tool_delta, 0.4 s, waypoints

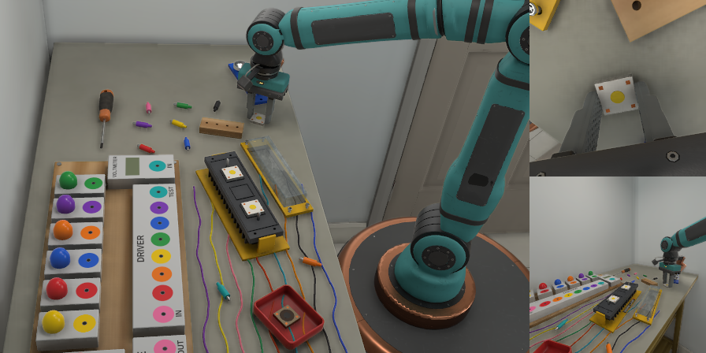R 84 955 1325, 0 100 -1, -95 0 33, 34. Camera 971, 7 65 75, 99 -10 0

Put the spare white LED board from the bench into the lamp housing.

R501500485500500500466
